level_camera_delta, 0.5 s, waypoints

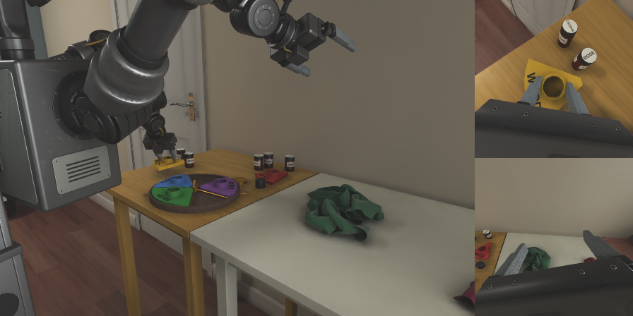R 196 -1 762, 79 38 49, 62 -43 -66, 110. L -280 351 1241, 8 80 60, 99 0 -13, 47. Camera 1237, -1 28 96, 100 2 0

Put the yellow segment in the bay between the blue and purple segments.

R500500499500500500500 L544494465500569500495
